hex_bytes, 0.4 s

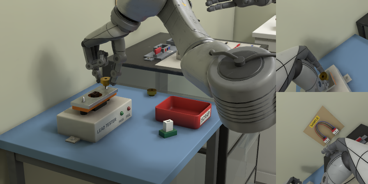R 249 213 1300, -67 11 -73, -72 14 68, 104, tips 9 -10 133, 25 112 135, 7 113 135, -11 113 131. L -76 342 1002, 0 100 0, 88 0 -48, 9, tips 16 -33 134, 16 -68 135, 7 -47 70, -11 -45 62. Camera 443, 0 35 94, 100 1 0

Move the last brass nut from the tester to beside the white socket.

8008007FE7FF8008000008008008008008008008008008008008008007D287C72D800800801FFF8008008008008008008017F37E88007F27F8
